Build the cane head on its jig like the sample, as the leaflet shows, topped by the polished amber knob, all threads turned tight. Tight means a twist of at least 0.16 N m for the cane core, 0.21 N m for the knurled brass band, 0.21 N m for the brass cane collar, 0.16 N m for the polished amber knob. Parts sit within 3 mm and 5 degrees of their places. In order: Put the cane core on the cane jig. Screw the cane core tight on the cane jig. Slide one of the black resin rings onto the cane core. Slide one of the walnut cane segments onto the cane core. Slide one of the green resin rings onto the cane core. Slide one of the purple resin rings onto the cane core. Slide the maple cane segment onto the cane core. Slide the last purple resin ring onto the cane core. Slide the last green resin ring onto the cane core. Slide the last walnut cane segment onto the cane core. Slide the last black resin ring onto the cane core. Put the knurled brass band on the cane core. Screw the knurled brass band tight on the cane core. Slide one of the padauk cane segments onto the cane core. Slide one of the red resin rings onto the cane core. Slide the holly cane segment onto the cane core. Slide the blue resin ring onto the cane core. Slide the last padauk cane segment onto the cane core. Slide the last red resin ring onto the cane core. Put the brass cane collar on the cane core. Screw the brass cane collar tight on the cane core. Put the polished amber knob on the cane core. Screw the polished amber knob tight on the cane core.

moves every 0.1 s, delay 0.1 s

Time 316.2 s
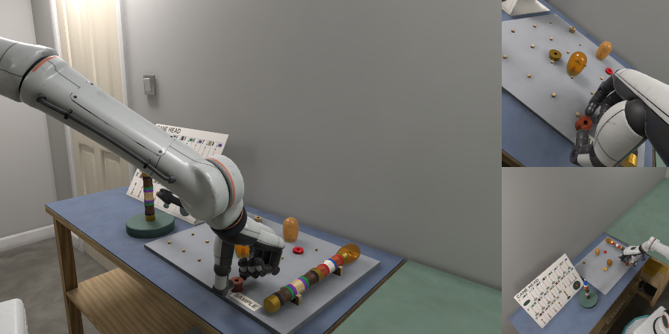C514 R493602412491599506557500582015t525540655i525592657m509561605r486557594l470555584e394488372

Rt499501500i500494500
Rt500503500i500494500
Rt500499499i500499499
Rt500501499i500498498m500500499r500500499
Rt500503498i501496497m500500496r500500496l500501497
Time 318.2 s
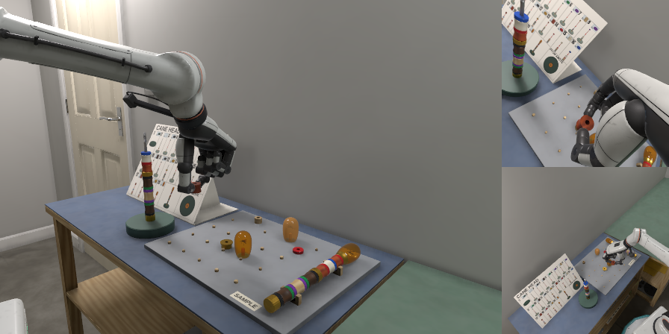C514 R466559448492600503533500594011t524542654i525586656m509564589r486560579l469559572e372485371

R472465541501489502500
R472464541501490501500
R471464540501490501500
R472465539501491501500
R472466541501491501500
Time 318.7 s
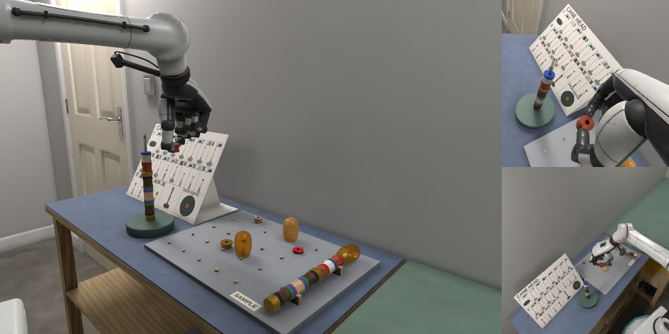C514 R449540470490600500513501599011t524542654i525586656m509564589r486560579l469559572e374485373

R473470540501493501500
R474480538501496501500
R475491534501498501500
R479501528502499501500
R486505520
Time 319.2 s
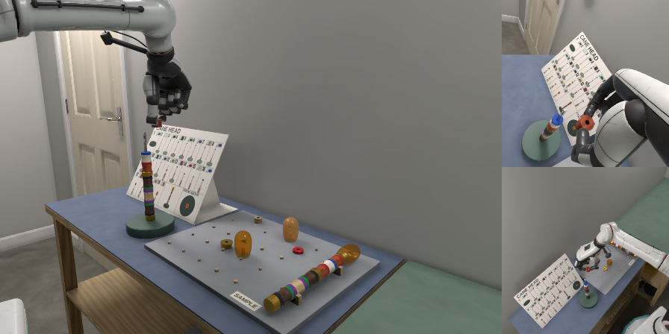C514 R434529491490599499504502600011t524542654i525586656m509564589r486560579l469559572e379486381

R493504510
R498501502501500500500
hold
hold
R500500498501500500500
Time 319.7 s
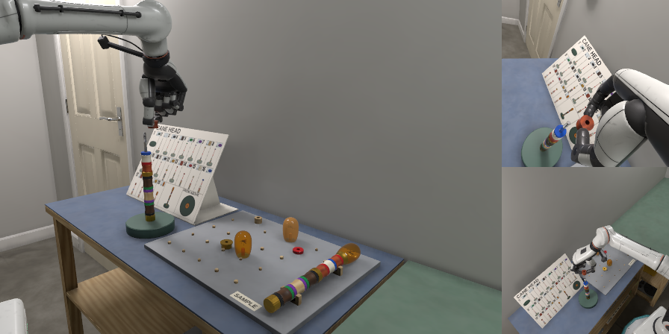C514 R431530495490599500503501600011t524542654i525586656m509564589r486560579l469559572e379486382

hold
R496500499
R488501499499500500500
R484501499
R487501499
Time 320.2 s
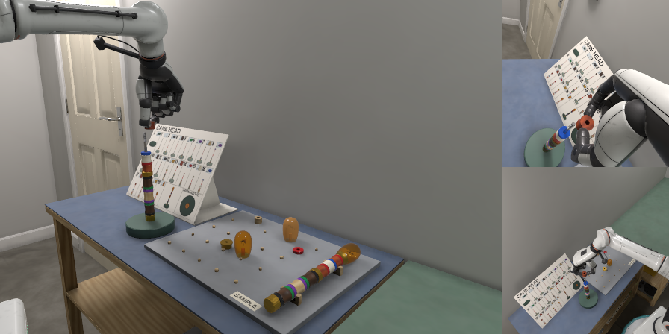C514 R428531495490599499503501600011t524542654i525586656m509564589r486560579l469559572e377486381

R492502499
R497504499
R500504499
R500504499
R499509499
